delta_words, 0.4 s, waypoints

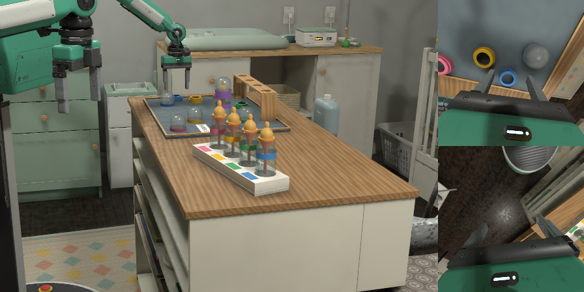R -288 288 1223, 0 100 0, 35 0 94, 110. L -160 474 2283, 1 100 -3, -95 0 -32, 72. Base. Camera 1385, 0 30 95, 100 -1 0

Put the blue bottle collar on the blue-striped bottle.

R right 1 L left 5 down 14 away 22 tipaway 2 cw 1 tipleft 1 B500500500
